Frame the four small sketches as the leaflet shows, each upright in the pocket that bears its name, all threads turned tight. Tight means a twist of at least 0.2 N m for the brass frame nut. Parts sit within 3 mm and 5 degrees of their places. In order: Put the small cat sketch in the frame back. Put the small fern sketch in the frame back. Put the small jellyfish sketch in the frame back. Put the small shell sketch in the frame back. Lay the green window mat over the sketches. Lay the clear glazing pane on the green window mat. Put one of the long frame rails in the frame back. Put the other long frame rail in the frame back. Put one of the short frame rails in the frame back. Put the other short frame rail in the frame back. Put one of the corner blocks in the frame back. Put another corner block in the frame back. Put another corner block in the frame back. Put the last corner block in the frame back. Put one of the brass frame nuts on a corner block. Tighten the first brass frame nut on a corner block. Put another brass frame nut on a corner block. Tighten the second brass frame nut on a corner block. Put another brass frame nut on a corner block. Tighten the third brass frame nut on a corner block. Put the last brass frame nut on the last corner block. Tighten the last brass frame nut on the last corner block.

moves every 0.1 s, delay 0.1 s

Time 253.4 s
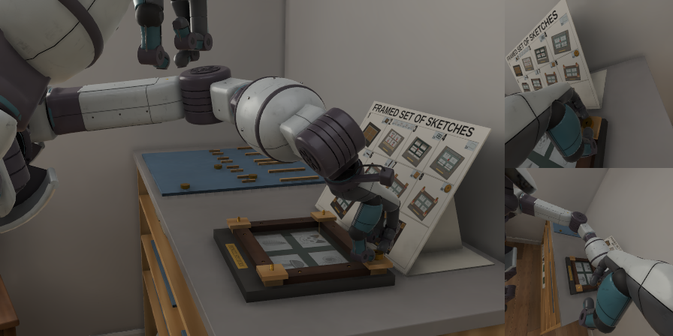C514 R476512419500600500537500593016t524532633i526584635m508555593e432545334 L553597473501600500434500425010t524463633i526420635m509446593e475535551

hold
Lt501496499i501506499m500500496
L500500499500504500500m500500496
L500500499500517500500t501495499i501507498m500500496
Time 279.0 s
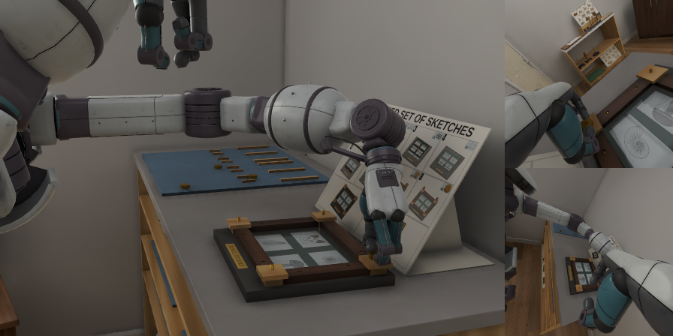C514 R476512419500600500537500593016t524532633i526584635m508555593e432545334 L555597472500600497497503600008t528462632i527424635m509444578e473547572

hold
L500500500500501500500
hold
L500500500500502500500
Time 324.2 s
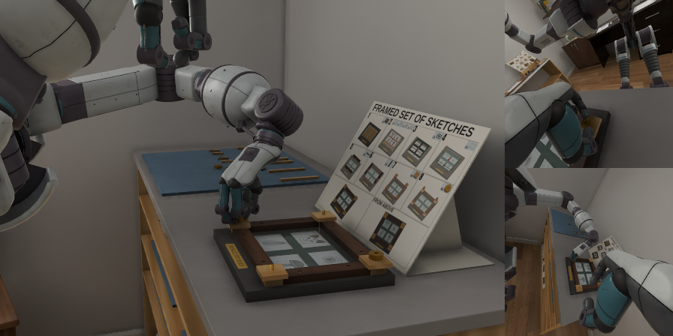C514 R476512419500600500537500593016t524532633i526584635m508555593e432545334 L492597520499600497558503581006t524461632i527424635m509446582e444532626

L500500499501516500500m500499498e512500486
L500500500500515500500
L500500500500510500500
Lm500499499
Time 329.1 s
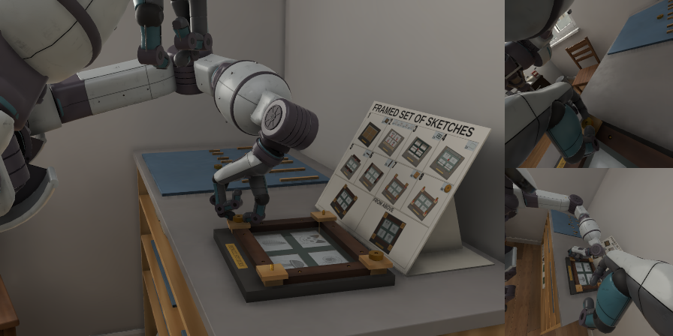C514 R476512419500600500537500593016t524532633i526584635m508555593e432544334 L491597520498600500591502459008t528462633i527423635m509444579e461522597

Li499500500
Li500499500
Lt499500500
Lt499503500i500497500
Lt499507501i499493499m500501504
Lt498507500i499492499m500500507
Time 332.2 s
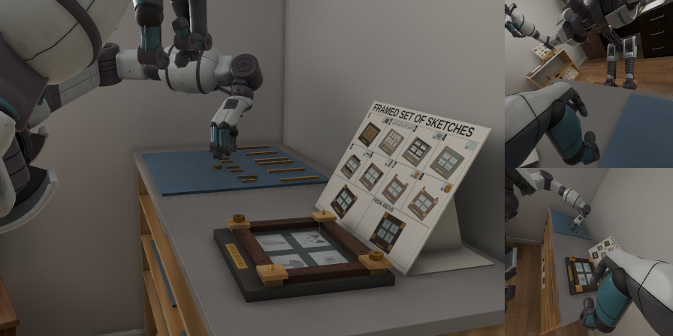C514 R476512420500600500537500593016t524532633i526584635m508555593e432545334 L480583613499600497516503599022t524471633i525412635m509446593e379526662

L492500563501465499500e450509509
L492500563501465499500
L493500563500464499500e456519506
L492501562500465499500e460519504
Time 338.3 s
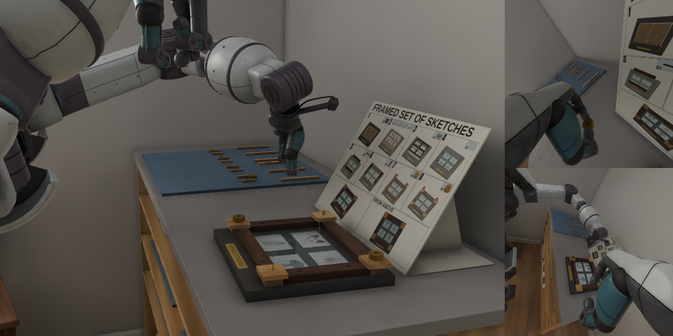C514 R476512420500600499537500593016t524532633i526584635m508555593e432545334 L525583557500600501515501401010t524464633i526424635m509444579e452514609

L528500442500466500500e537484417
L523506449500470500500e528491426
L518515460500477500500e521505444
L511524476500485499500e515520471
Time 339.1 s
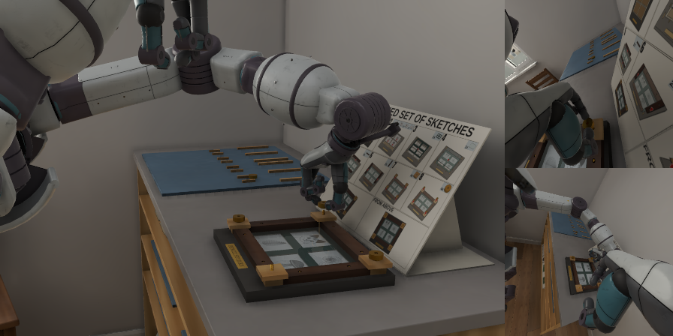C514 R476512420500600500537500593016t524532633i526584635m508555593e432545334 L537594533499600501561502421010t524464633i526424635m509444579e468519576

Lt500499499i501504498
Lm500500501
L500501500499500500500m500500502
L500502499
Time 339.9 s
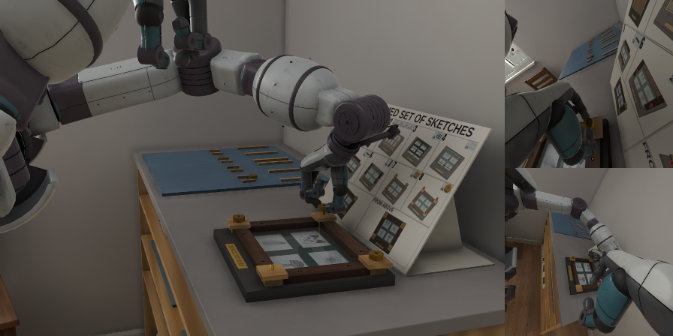C514 R476512419500600500537500593016t524532633i526584635m508555593e432545334 L537596532499600500561501421011t524465633i527423635m509444581e468520576

L500505500
L500504500
Lm500501501
Lt500498499
Lt500497499i500505498m500500499
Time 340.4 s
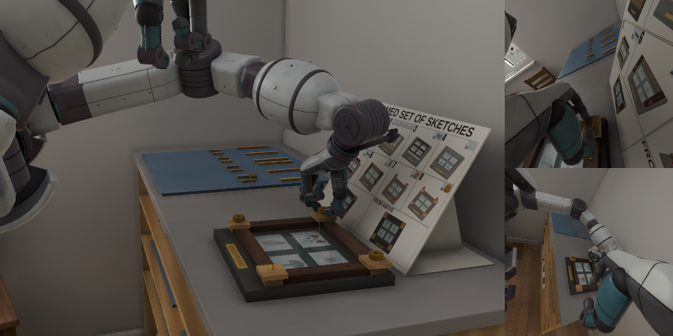C514 R476512419500600500537500593016t524532633i526584635m508555593e432545334 L537597532499600500561501421010t524464633i527424635m509445581e469521577

L500501499500501500500t500496499i501506498
L500501500500511500500t500494498i501508497m500499498e499502506
L500501501500524500500t501493498e497503514
L500501502500537500500m500500499
L500501502500547500500
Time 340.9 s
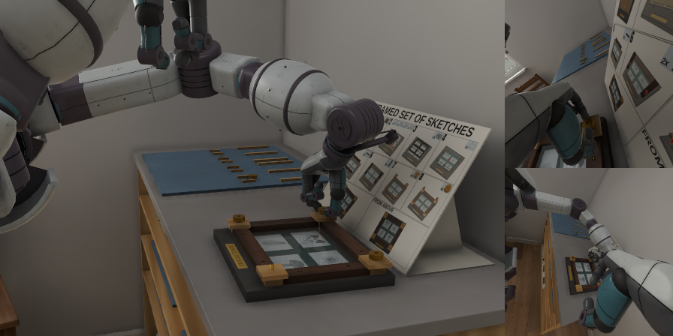C514 R476512419500600500537500593016t524532633i526584635m508555593e433545334 L537597533499600500540501409010t524464633i526424635m509444579e467521582

L500501502500551499500e484479530
L501501502500551499500
L501501502500551500500e478486540
L502501502500552500500
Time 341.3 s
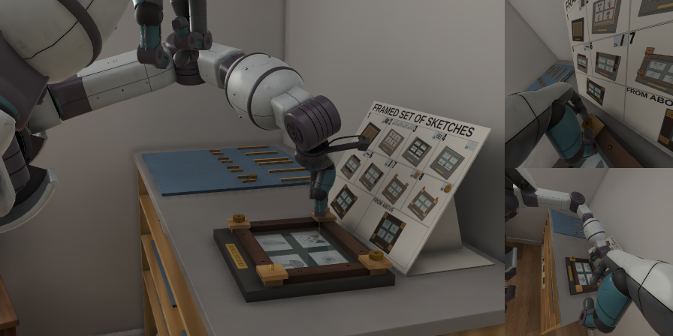C514 R475512419500600500537500593016t524532633i526584635m508555593e432545334 L537597534500600501468501405010t524464633i526424635m509444579e459513596

L502501502499552499500e473495546
L502501501499551499500
L502501501499551500500e471508547
L503501500498551500500e471511544
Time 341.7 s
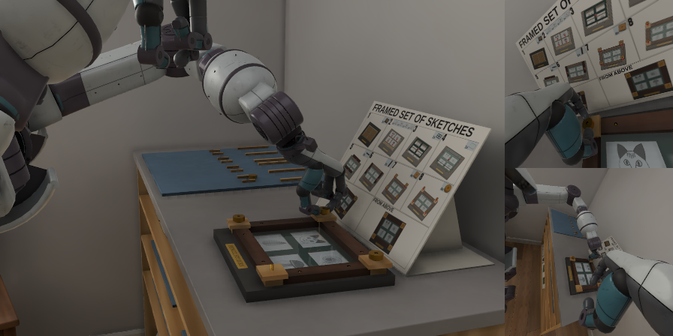C514 R475512419500600500537500593016t524532633i526584635m508555593e432545334 L537597534501600501411501454010t524464633i526424635m509444579e448513615

L502501500498547500500
L502501500498542499500
L502501499498538499500e486514521
L502501499498534500500
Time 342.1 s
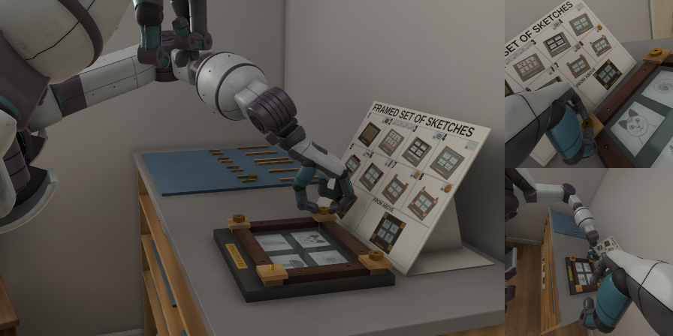C514 R476512419500600500537500593016t524532633i526584635m508555593e432545334 L538597534501600500402501519010t524464633i526424635m509444579e439518627

L501501499499531500500
L501501499499530500500
L501501498499530501500
L501501498499530501500e507550504
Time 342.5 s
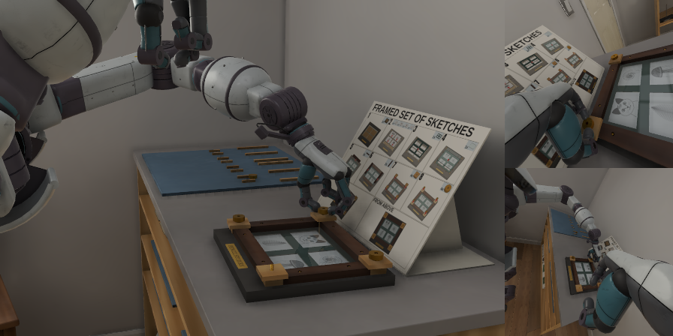C514 R476512419500600500537500593016t524532633i526584635m508555593e432545334 L539597533502600499421502562010t524464633i526424635m509444579e439527630

L501501498499530500500e510562500
L501501498499531501500e513557492
L500501498500535501500
L500501497500538501500
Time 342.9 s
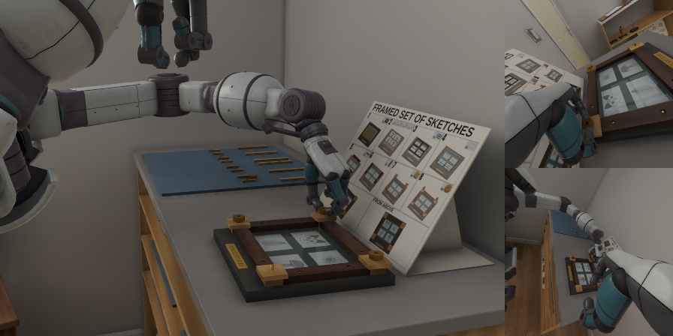C514 R476512420500600500537500593016t524532633i526584635m508555593e432545334 L540596533501600497457503590010t524464633i526424635m509444579e444550627

L500501497500543501500e529516465
L499501497501548501500
L499501497501544501500
L499501497501535501500t501494498i501507497e526498461
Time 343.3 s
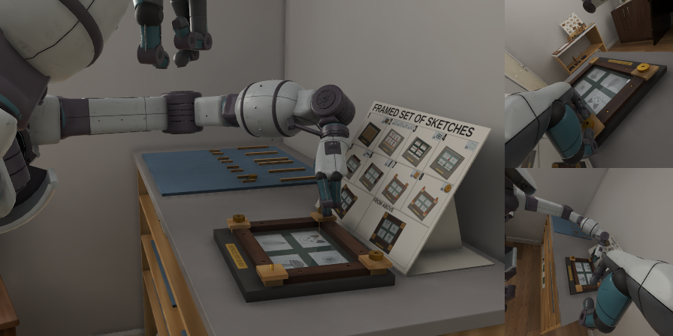C514 R476512419500600500537500593016t524532633i526584635m508555593e432545334 L540596532501600496521503598010t524464633i527424635m509444579e456555612

L499500498502522501500t500498499i500503499
Lt499500500i500500501
Lt499501500i500499500
hold
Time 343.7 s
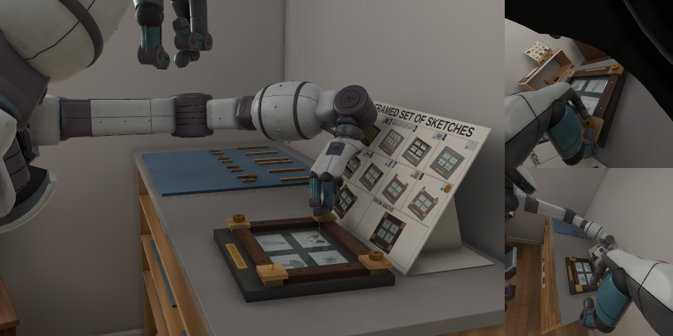C514 R476512419500600500537500593016t524532633i526584635m508555593e432545334 L539596532500600497546503589011t524465634i526423635m509444579e460554606

Lt500501499i500499499
Lt500502500i500497500
L500500500t500505501i499493500m500501503
Lt500505500m500501507
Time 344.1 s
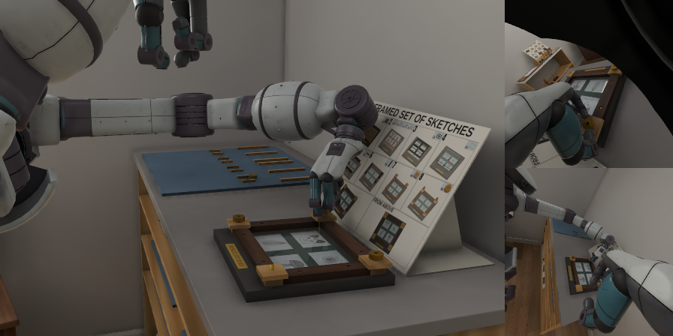C514 R476512419500600500537500593016t524532633i526584635m508555593e432545334 L539597531500600498546502589015t524467633i526421635m509444579e460554606

Lt500502499m500502509
L500500500500499500500t500498499m500501509
L500499501500489500500t500497500m500500506
L500498503500476500500m500499504e483499527
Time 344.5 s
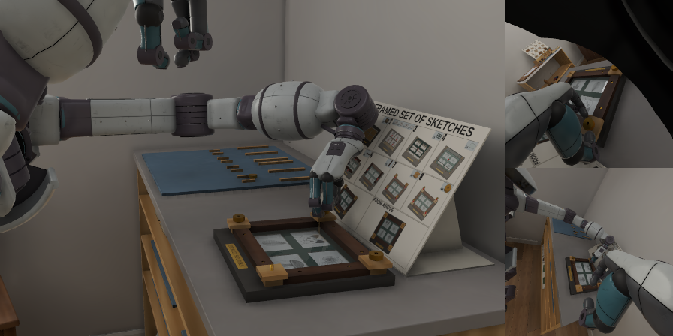C514 R476512419500600500537500593016t524532633i526584635m508555593e432545334 L539596531500600498543502590018t524470633i525416635m509447590e459554608

L499496504500464500500
L499496504499455500500e469493544
L499497503498453499500e469488542
L499498502499457499500
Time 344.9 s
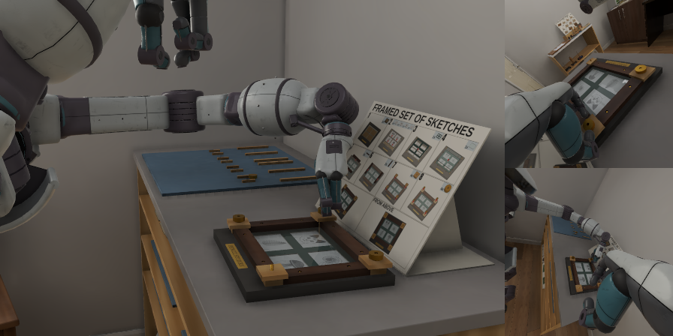C514 R476512420500600500537500593016t524532633i526584635m508555593e432545334 L539596533499600499489501599018t524468633i525416635m509446592e448550623

L499499501499460499500
L499499501499463498500e479474521
L498499501499465498500
L498499501499466499500
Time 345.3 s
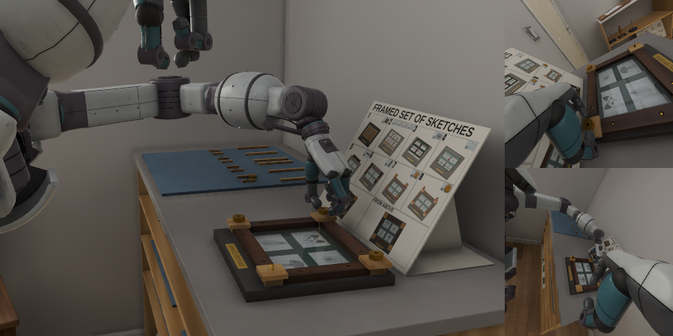C514 R476512419500600500537500593016t524532633i526584635m508555593e432545334 L539595533500600499436501577018t524468633i525416635m509446592e440540631

L498500501499466499500
L499500500500466499500e499486499
L499500500500465499500
L499500500501463499500
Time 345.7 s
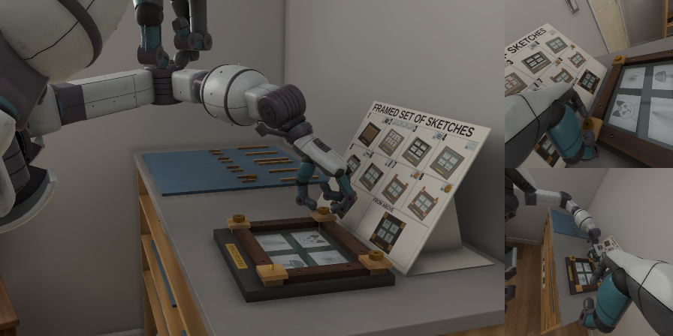C514 R476512419500600500537500593016t524532633i526584635m508555593e432545334 L538595533500600498407501536018t524468633i525416635m509446592e439534631

L499499500501460499500e515485481
L499499500501456499500
L498499499501452500500e526486466
L498500499502448500500
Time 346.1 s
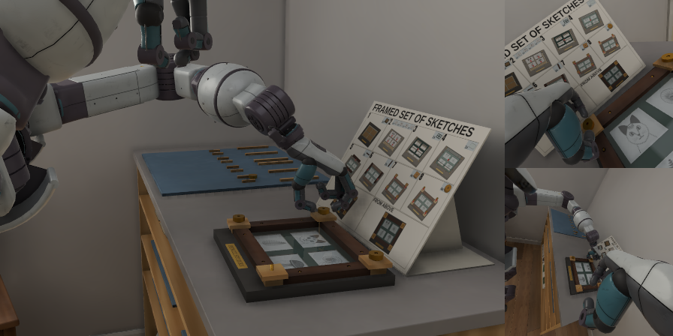C514 R476512419500600500537500593016t524532633i526584635m508555593e432545334 L537596534501600498403501476018t524468633i525416635m509446592e447529622

L499499499502446500500e533493452
L499500498502446501500e532496449
Re499499500 L499499497503447501500e528478442
L499499497503447501500e522457435
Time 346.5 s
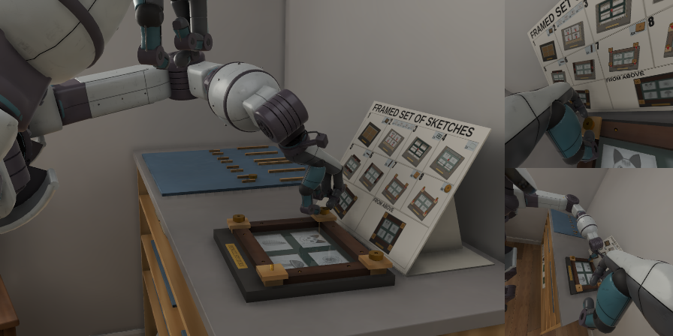C514 R476512419500600500537500593016t524532633i526584635m508555593e432545334 L537596533501600498449499414018t524468633i525416635m509446592e460525602

L500498498503446501500e517459435
L500498498502448501500t500498500i500502500e515478444
L501501498501457501500t500495500i501505500e514511468
L501502499501468501500t500492500i501509501e513532487
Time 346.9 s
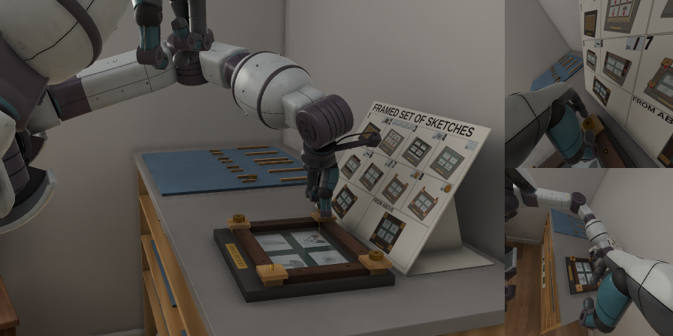C514 R476512419500600500537500593016t524532633i526584635m508555593e432545334 L537596532500600500523500403016t524467633i526417635m509446592e466517581

L500505501501483501500t500490500i500504501
L500502501t500502499i500500499
Lt501500498i501502497m500500497
Lt501497497i501505497m500501496
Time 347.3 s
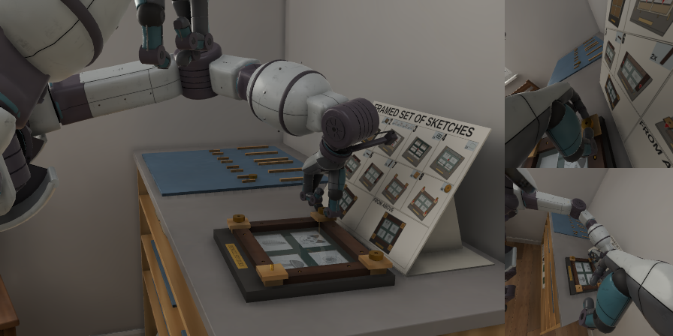C514 R476512419500600500537500593016t524532633i526584635m508555593e431544334 L537597532500600501543501410011t524464633i526421635m509446592e468523580

L500501500t501495498
Lt500493498i501507498m500500496
L500500500500504500500i501507498m500500496
L500500501500516500500m500500496e495487506
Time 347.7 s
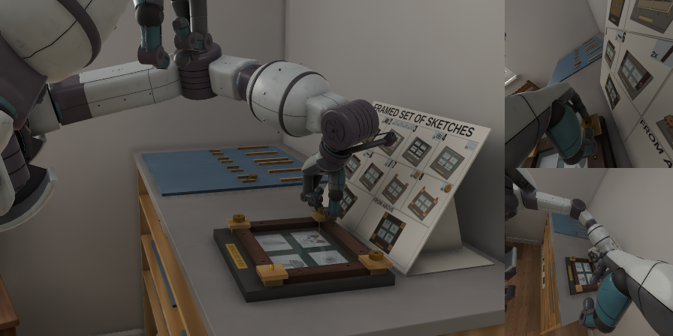C514 R476512419500600500537500593016t524532633i526584635m508555593e431544334 L537597532499600501542501409008t524463632i526423634m509446587e468523580

L500500501500530500500t501493498i501507498m500500496
L500500502500542500500m500500496e486479524
L501500502499550500500m500500496
L501500502499553500500e478483540
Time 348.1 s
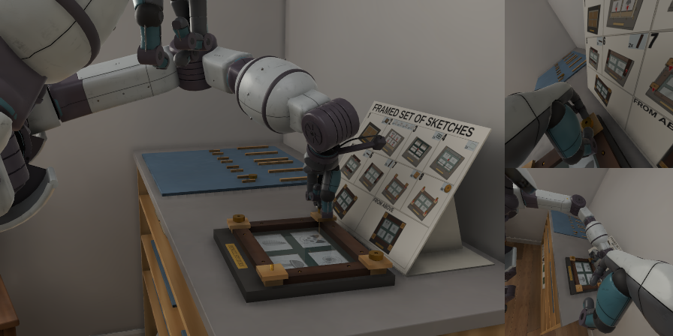C514 R476512419500600500537500593016t524532633i526584635m508555593e432545334 L537597533500600501494501400008t524462632i526422635m509446582e462515590

L501500502499553500500m500499498
L501501502499554500500e472492548
L502500501499554499500
L502500501498553499500e469507551
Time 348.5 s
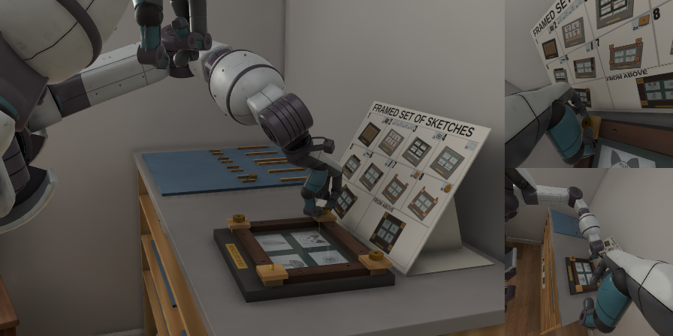C514 R476512419500600500537500593016t524532633i526584635m508555593e432545334 L537597534500600501424501436008t524462633i526423635m509445579e451511609

L502501501498552500500
L502501500498547500500e475513538
L502501500498542500500
L501500499498537500500
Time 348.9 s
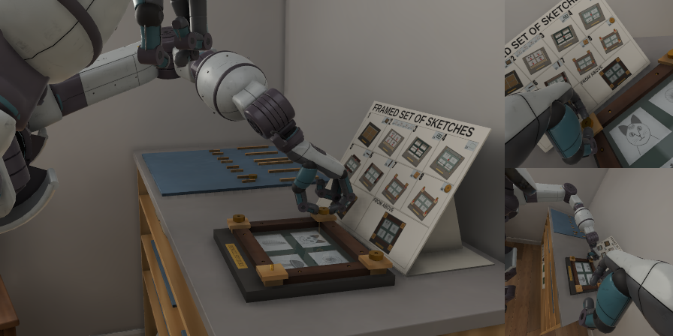C514 R476512420500600500537500593016t524532633i526584635m508555593e432544334 L538597534501600501400501504008t524462633i526423635m509445579e441515624

L501501499498533500500e489516518
L502501499498530500500
L501501499498529501500
L501501499499530501500
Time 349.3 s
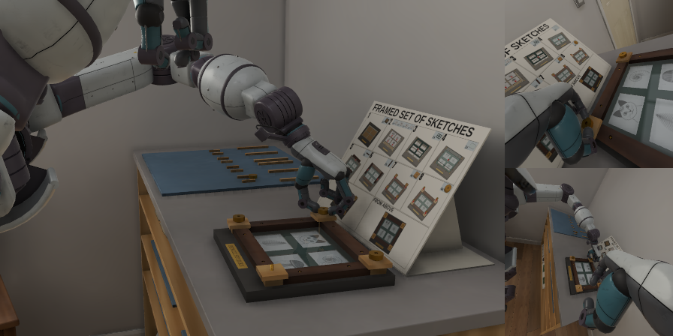C514 R476512419500600500537500593016t524532633i526584635m508555593e432545334 L538597533502600499414502550008t524462633i526423635m509445579e438523630

L501501499499530501500e505547506
L501501499499530500500e509560502
L501501499499531501500
L501501498500535501500
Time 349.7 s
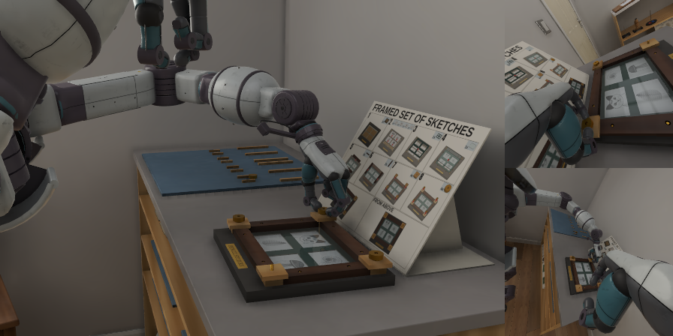C514 R476512420500600500537500593016t524532633i526584635m508555593e432545334 L539597533502600497444503583008t524462633i526423635m509445579e441543630

L501501498501538501500
L500501498501543501500
L500501498501548501500e532513458
L500501498501546501500
